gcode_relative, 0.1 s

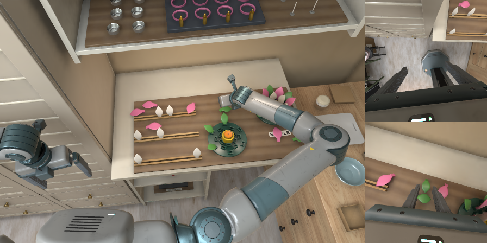R 647 -519 64, 56 0 -83, -2 -100 -1, 43. L 344 139 322, 0 0 -100, 0 -100 0, 128. Base. Camera -17 -174 1120, 50 -10 -86, -26 -97 -4

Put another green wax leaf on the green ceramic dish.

T2 G91 G1 X-0.3 Y0.0 Z0.1
